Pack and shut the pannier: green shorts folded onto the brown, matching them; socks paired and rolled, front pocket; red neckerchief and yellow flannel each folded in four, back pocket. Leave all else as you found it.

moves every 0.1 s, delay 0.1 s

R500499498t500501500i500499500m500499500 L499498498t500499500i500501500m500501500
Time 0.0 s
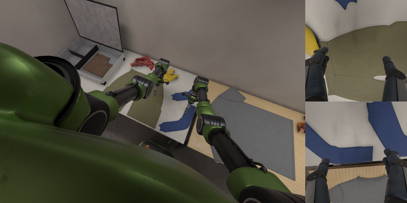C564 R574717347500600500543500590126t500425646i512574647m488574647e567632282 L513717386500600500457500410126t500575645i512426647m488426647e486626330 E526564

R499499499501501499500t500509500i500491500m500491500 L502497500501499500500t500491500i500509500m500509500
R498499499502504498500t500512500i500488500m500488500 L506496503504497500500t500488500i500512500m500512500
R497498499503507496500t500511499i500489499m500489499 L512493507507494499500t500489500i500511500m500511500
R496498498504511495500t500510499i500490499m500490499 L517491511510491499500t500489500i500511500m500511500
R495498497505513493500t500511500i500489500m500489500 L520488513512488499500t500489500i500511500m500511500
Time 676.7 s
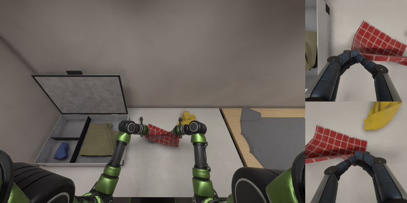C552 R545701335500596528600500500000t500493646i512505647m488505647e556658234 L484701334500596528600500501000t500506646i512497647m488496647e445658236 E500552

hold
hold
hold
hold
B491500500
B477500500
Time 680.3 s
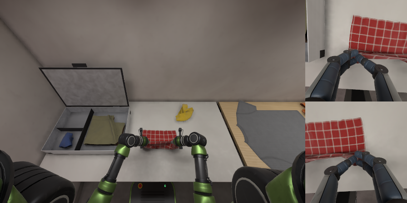C552 R545712320499597526600500501000t500493646i512505647m488505647e555656220 L484712319500597526600500501000t500507646i512497647m488496647e440656223 E500552

R500520482 L500520482498500500500
R501519483498500500500 L500519484
R501517486 L500518486
R500514488 L499514488499500500500
R500510492 L499511491
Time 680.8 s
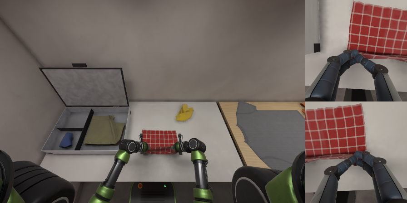C552 R545721313499597523600501501000t500493646i512505647m488505647e554654215 L484721312500597524600500501000t500507646i512497647m488496647e438655218 E500552

R500506495 L500506495499500500500
hold
hold
hold
hold
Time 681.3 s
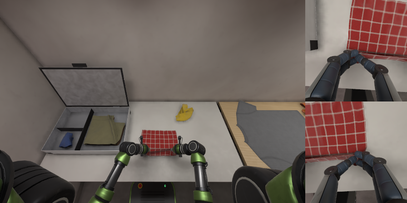C552 R545723311499597523600500501000t500493646i512505647m488505647e554654214 L484723311500597523600500501000t500506646i512497647m488496647e437655218 E500552

R500496503499500499500 L499496503
R500492507 L499492507499500500500
R500488513498500499500 L499488513
R501487517497500500500 L500487518498500500500
R501488521 L500488522497500500500
R501490524497500500500 L500490525
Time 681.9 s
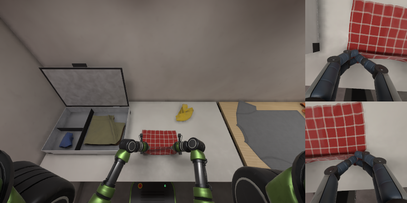C552 R545720315500598521600500501000t500493646i512505647m488505647e555655220 L484720315500598521600500501000t500507646i512497647m488496647e440656223 E500552

R501495526497501500500 L500495527497500501500
R501499527 L500499528
R501504527498501500500 L500504528498501501500
R500507527498500500500 L500507528498501500500
R500509527498500500500 L500509528
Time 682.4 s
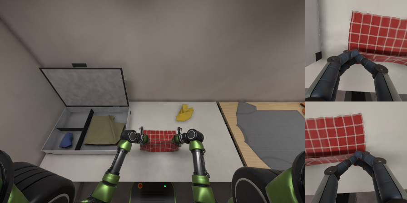C552 R545719325500598518600500501000t500493646i512505647m488505647e556658229 L484719325500598518600500501000t500507646i512497647m488496647e443658232 E500552

R501511527 L500511527498500500500
R501512526498501500500 L499512526498500500500
R501514525498501500500 L499513525498500500500
R501515523497501500500 L499515524498501500500
R501517522 L500517523497501500500
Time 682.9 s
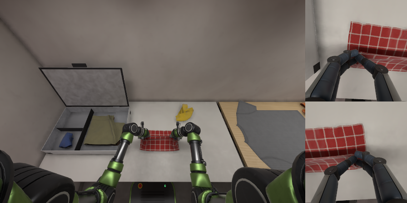C552 R545723336500599514600500500000t500493646i512505647m488505647e557659242 L484723336500599515600500500000t500507646i512497647m488496647e447659244 E500552

R501518521497500500500 L500519522
R501520521 L500520521497500501500
R501520521497501500500 L499520521497500501500
R501520520497501500500 L500519520497500500500
R500519518 L500518519497500500500
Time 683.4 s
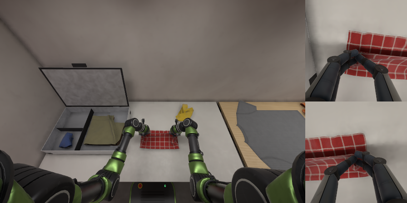C552 R546731345500599510600500500000t500493646i512505647m488505647e558658255 L484731345500599511600500499000t500507646i512497647m488496647e450658257 E500552

R500517516498500500500 L500517516
R500513512 L499514512498500500500
R501509509499500500500 L499510509
R500505504
R500502501
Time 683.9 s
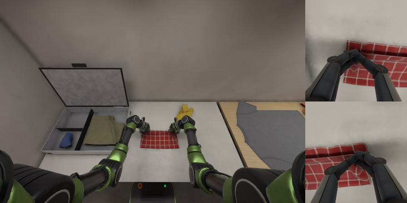C552 R546738352500600507600500499000t500493646i512505647m488505647e558656265 L484738352500600507600500499000t500507646i512497647m488496647e451655268 E500552

hold
hold
R500500501 L499501500
R500501502499500500500 L499502502499500500500
R500502504 L499503505
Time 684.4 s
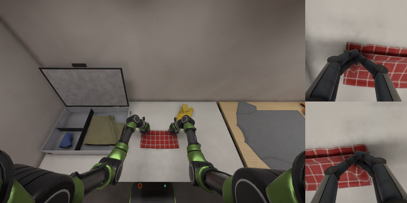C552 R546739352500600507600500499000t500493646i512505647m488505647e558656266 L484739353500600507600500499000t500507646i512497647m488496647e451655268 E500552

R500503505498500500500 L499503508498500501500
R499504506498500500500 L499505508498500501500
R499504507497500500500 L499505509497500501500
R499504507497500500500 L498505508497500500500
R500504506497501500500 L499504508497500500500
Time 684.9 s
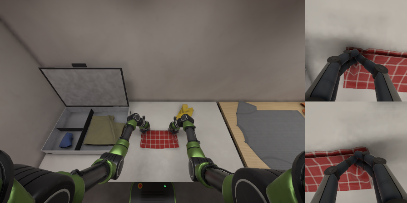C552 R545740354500600504600500499000t500493646i512505647m488505647e559655271 L484740355500600504600501499000t500507646i512497647m488496647e452653274 E500552

R500504505 L499504505497500500500
R500503504498501499500 L499503504
hold
hold
R500500499500500500500
